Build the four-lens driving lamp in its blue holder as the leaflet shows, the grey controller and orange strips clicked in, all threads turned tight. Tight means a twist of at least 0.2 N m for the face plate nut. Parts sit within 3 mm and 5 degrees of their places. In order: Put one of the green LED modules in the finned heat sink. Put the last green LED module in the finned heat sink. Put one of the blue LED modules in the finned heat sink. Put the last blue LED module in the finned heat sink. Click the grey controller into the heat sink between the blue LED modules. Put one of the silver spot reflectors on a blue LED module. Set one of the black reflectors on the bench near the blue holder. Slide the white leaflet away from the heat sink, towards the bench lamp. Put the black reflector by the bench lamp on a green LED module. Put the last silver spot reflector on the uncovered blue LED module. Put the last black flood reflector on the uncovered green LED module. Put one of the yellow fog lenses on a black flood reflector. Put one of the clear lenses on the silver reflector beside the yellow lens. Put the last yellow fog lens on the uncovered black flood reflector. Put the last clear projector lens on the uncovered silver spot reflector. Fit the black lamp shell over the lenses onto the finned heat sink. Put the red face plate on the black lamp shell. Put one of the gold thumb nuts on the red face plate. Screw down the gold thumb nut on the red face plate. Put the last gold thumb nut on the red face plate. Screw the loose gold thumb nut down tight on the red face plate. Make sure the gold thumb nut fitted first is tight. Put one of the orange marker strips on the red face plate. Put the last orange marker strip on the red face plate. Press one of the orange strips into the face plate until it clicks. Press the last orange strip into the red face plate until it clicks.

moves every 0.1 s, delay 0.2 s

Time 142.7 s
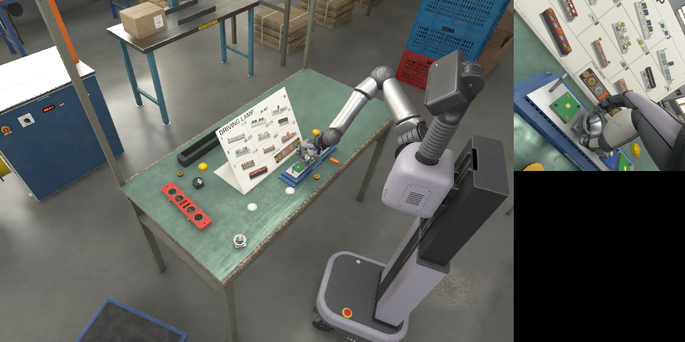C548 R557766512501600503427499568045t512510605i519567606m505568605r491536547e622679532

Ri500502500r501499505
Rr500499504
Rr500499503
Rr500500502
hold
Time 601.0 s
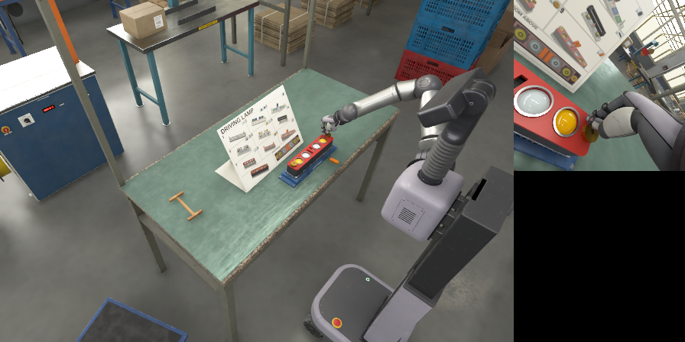C548 R583760546499600500443499582000t523538601i520544606m505542604r492534550e655673507

Rt490499501r500501498
R503501498t490498501i498493497m500500499r500501499
R503498498
R503493498t490497501m499500500
R503489497t490497502i498495499m500500501r500500501
R503488497
R503489497t491499501i499497499r500500501
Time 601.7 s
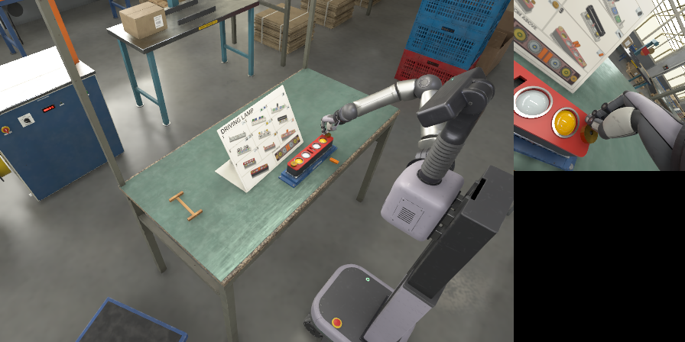C548 R582759546500600500443500582000t523537602i521543606m505542603r491535548e656673507

Rt494497501i500500499m500503501r500500502
R499497499t497490501i501510502m500512502r500499504
Rt498483501i501519501m500517501r500498506
Rt499483500i500519500m500517500r500499505
R500499499i499516499m500512499
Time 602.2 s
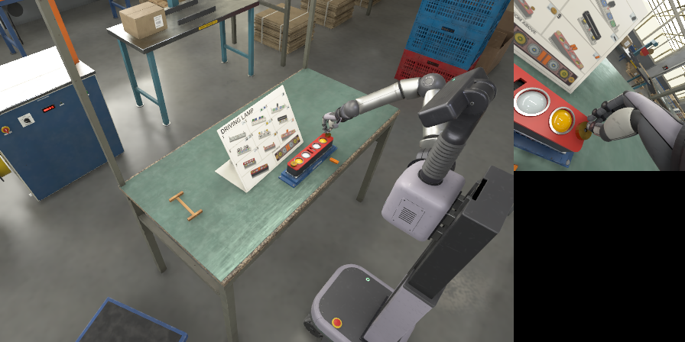C548 R584756546500600500443500582002t514531604i520544606m505546605r491535550e657671506

Ri499507499
Rm500503500
hold
hold
hold
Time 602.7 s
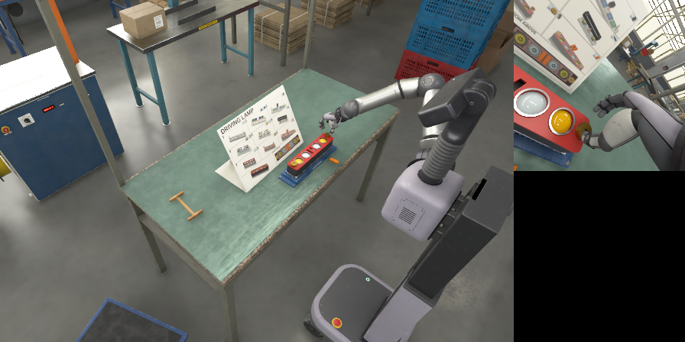C548 R583756546500600500442500582038t513514604i520564606m505565605r491534555e657671506

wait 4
R500495499
R500491499
R500488499
R500488498
hold
R499495499
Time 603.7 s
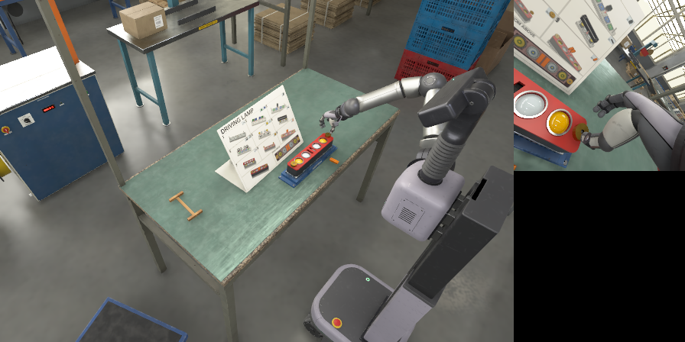C548 R583753546500600500442500582038t513514604i520564606m505565605r491534555e658670505

hold
hold
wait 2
Rt500498501i499504501m499496498
Rt500490501i498512501m499483489
Rt500482501i496519500m499477476
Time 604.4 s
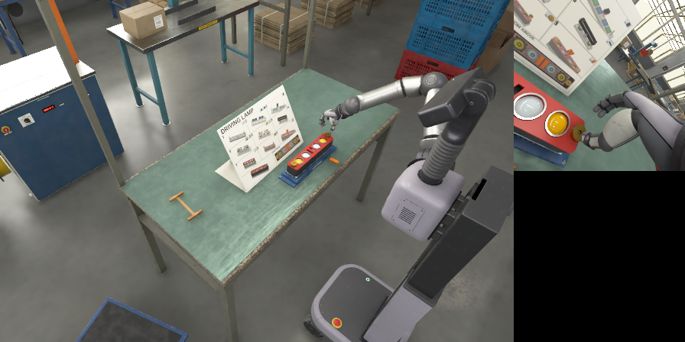C548 R583752546500600500442500582038t513514604i520564606m505565605r491534555e658669505

Rt500480499i495519498m500478465
Rt500485498i495513497m501489470
Rm501496482
hold
hold
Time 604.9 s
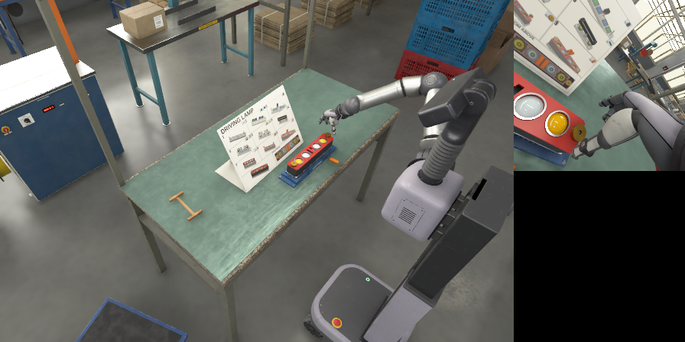C548 R583752546500600500442500582057t513493604i515587605m505537570r491534555e658669505

R502499493500498500500t500503501i499496501m500500499
R504499487500496500500t500512501i499488501
R508499478500493500500t500516501
R510499472500492500500i500487500
R512500468500491500500t500505500i500494500
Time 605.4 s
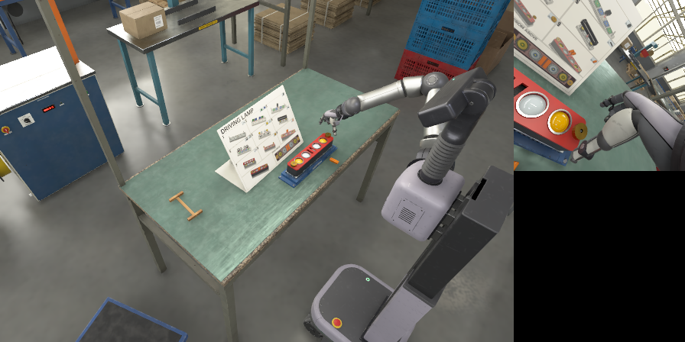C548 R584752544500600500441500581054t512494604i512583605m505537563r491534555e659669505

R512499467500490500500t500502500i500498500
R512500467500490500500t500509500i500493500m500500499r500500499
R511500467500490500500t500503500i500498500m500499500r501500500e524504495
R511503467500490500500t500507500i501491500m500500499r500500499e522506496
R511507469500490500500t500498500i500502500m500500501r500500501e519509498
